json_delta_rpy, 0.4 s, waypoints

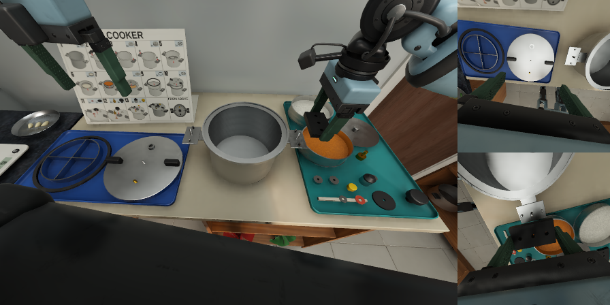R 493 -156 168, 1 0 -100, 99 11 1, 79. L 399 304 271, 0 0 -100, 0 -100 0, 110. Base. Camera 178 13 422, 59 11 -80, 18 -98 0

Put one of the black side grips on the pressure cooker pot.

{"right": {"position": {"x": -0.2, "y": 13.7, "z": -8.3}, "rotation": {"roll": 0.0, "pitch": 0.0, "yaw": 0.5}, "grip": 0.63}, "left": {"position": {"x": -0.2, "y": 0.1, "z": -0.3}}}
